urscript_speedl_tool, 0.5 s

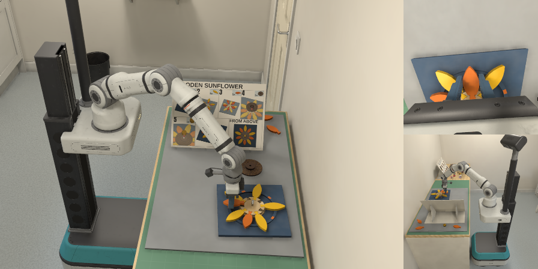R 129 1282 1249, 1 100 1, 0 -1 100, 34. Base. Camera 1339, 1 61 79, 100 -1 0

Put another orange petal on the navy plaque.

speedl(in_tool([0.000, -0.001, 0.017, 0.00, 0.00, 0.00]), a=5)
rq_move(196)
set_base([0.000, 0.000, 0.000])
